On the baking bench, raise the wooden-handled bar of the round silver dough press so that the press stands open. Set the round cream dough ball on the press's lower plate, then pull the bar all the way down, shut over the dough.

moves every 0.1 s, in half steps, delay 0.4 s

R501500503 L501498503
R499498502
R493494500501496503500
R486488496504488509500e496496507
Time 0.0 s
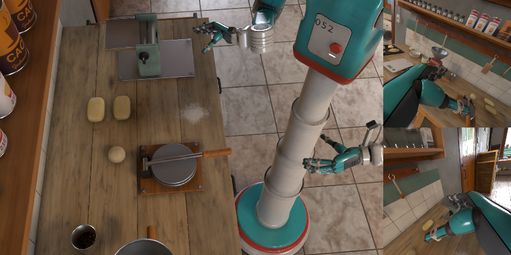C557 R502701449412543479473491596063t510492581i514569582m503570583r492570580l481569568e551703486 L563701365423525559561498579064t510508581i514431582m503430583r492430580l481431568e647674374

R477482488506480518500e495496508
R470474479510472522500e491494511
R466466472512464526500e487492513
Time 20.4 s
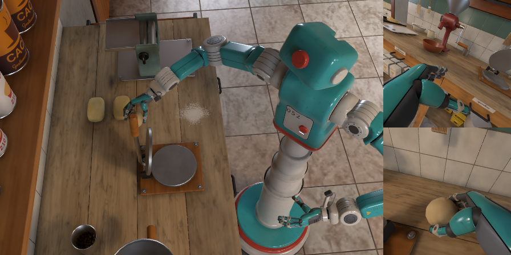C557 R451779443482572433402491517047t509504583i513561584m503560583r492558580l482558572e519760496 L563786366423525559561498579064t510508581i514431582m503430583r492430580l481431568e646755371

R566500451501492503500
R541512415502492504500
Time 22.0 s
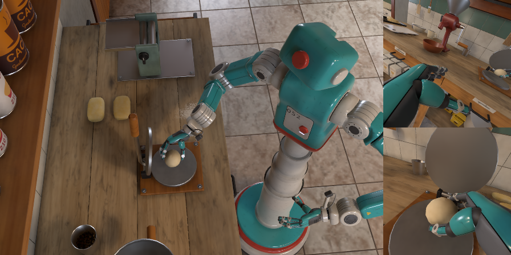C557 R480791410487573433401486503046t510504583i513560584m502560583r492558580l482558572e523779482 L563786365423525559561498579064t510508581i514431582m503430583r492430580l481431568e646755371

hold
Rt500503500m500497500l500501500
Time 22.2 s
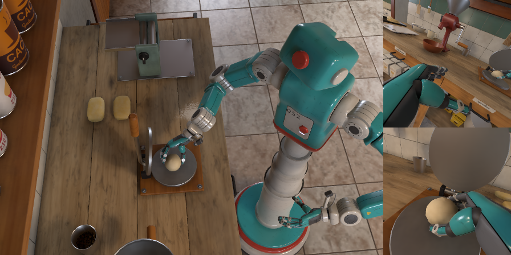C557 R480794409487573433401485503046t510505583i513560584m502560583r492557580l482558572e524780481 L563786365423525559561498579064t510508581i514431582m503430583r492430580l481431568e646755371

R501498503t500499500m499500500
R501494506498500499500t500498500i500502500m500502500r500502500l500502499
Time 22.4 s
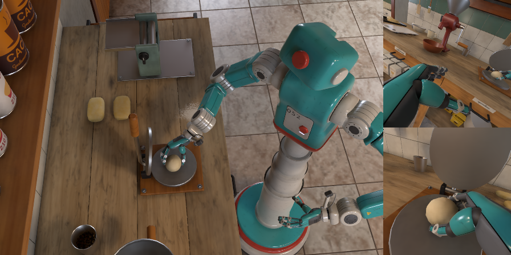C557 R480795409487573433401485502046t510505583i513560584m503560583r492557580l482557573e524780481 L563786366423525559561498579064t510508581i514431582m503430583r492430580l481431568e646755371

R502488508496500500500t500496500i500504500m500504500r500505500l500504499
R503476514493500500500t500492500i500505500m500507500r500509500l499509497
R503464521490500501500t500492500m500506500r500509500l499508497
R505452529486500500500i500502499l499506497
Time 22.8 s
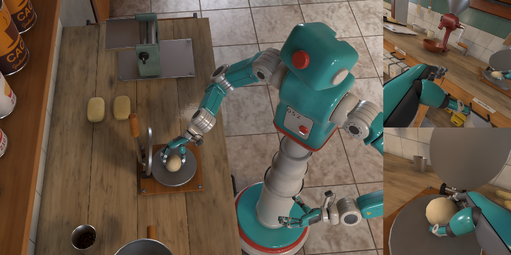C557 R480795409487573433401485502046t510504583i513560584m503560583r492557581l483557573e524780481 L563786365423525559561498579064t510508581i514431582m503430583r492430580l481431568e646755371

R507440535478498501500i500503499l499504498
R508430540473498502500
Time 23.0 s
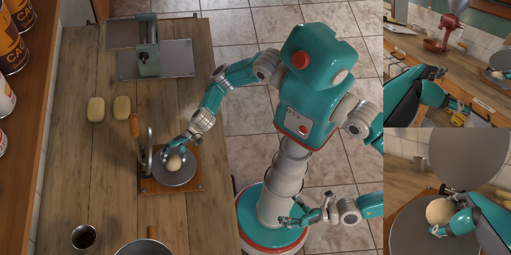C557 R480794410488573432401485502050t509502583i513562584m502562583r492559581l483557572e524780482 L563786365423525559561498579064t510508581i514431582m503430583r492430580l481431568e646755371

R508426545467500503500
R506428544465502504500l500502499
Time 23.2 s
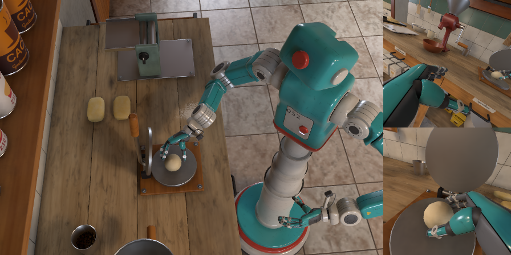C557 R480790411487570430401485503059t510497582i513564584m502566583r492565581l482563570e524779484 L563786365423525559561498579064t510508581i514431582m503430583r492430580l481431568e646755371

R503432540465502504500
R495434535463500503500e518488521
